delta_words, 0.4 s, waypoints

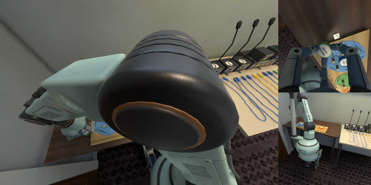R -278 506 109, -1 100 0, 63 1 78, 37, tips 0 -24 145, 24 12 145, -25 13 145. Base. Head -12 56. Camera 1358, 0 83 56, 100 0 0

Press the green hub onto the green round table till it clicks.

R right 135 up 1 away 55 cw 6 close 15t500525487i466482478m535484479
